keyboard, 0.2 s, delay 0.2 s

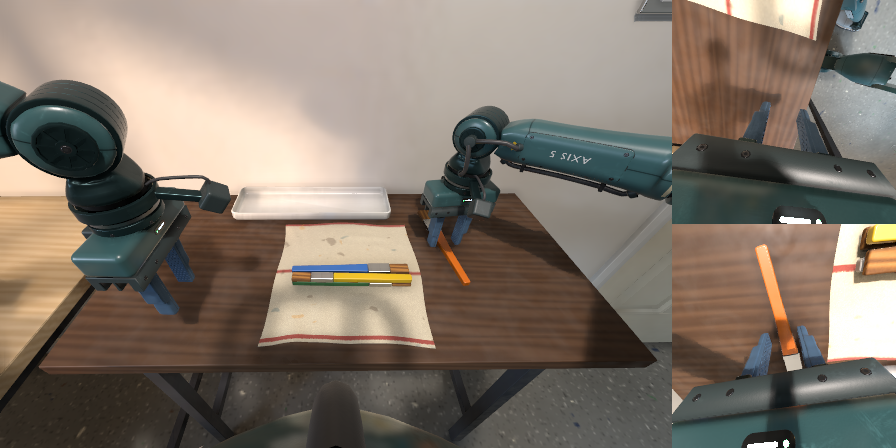R 208 373 387, 0 100 -1, -99 0 -13, 38. L -204 297 215, 0 100 0, -2 0 -100, 38. Base. Head 0 41. Camera 391, 0 66 75, 100 0 0

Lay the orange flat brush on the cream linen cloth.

R> x38
